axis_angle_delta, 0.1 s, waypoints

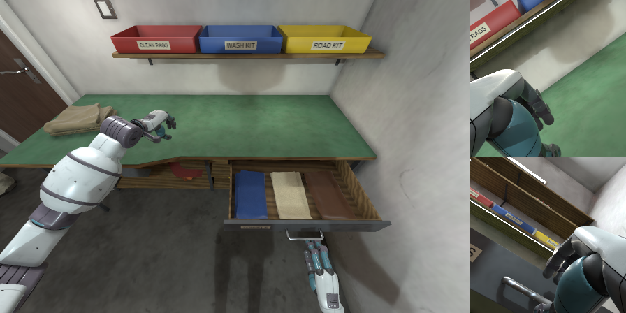R 335 -281 724, 93 1 -37, 37 -1 93, 43, tips 21 27 153, 30 90 154, 6 90 154. L 791 306 924, 41 -7 -91, -90 15 -42, 32, tips 22 -32 153, 30 -84 155, 6 -84 154. Base. Head 0 49. Camera 210 0 1402, 66 0 -75, 0 -100 0

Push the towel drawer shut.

right position: 3.4 0.1 -1.1; rotation: -0.01 0.94 0.34 0.2; gripper: 4.2; thumb: 0.0 0.0 0.0
left position: 0.0 0.0 0.0; rotation: -0.96 -0.12 0.25 0.2; gripper: 3.2; thumb: 0.0 0.1 0.0; index: 0.0 -0.1 0.0; middle: 0.0 0.0 0.0
base: 0.1 0.0 0.0
head: 0.5 -0.2
